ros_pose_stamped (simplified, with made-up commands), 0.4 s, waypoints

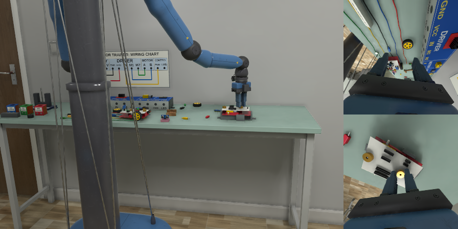R 417 -609 878, 0 0 -100, 65 -76 0, 23. L 468 223 954, -8 -45 -89, 93 -35 9, 65. Base. Camera -1344 -645 1270, 94 23 -24, 23 -97 -3
right_pose: {position: {x: 0.4166, y: -0.6089, z: 0.8780}, orientation: {x: -0.939, y: -0.345, z: 0.000, w: 0.000}}
right_gripper: {position: 0.0234}
left_pose: {position: {x: 0.4679, y: 0.2232, z: 0.9544}, orientation: {x: 0.803, y: 0.547, z: -0.166, w: 0.167}}
left_gripper: {position: 0.0648}
base: {forward: 0.0000, left: 0.0000, turn_left: 0.000}

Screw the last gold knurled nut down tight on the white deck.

right_pose: {position: {x: 0.4168, y: -0.6089, z: 0.8777}, orientation: {x: -0.696, y: -0.718, z: 0.000, w: 0.000}}
left_pose: {position: {x: 0.4684, y: 0.2227, z: 0.9546}, orientation: {x: 0.803, y: 0.547, z: -0.166, w: 0.167}}
base: {forward: 0.0001, left: 0.0000, turn_left: 0.000}
